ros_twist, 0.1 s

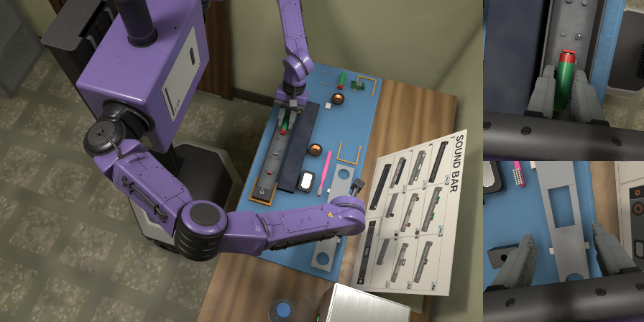R 599 -157 94, 0 28 -96, 100 0 0, 68. L 383 132 30, 0 -39 -92, -100 0 0, 23. Base. Camera 486 -544 1160, -16 40 -90, 95 31 -2

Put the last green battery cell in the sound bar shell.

right_twist: {linear: {x: 0.000, y: 0.000, z: 0.000}, angular: {x: 0.00, y: 0.00, z: 0.00}}
right_gripper: {position: 0.068}
left_twist: {linear: {x: 0.000, y: -0.001, z: 0.070}, angular: {x: 0.00, y: 0.00, z: 0.00}}
left_gripper: {position: 0.031}
cmd_vel: {linear: {x: 0.000, y: 0.000}, angular: {z: 0.00}}
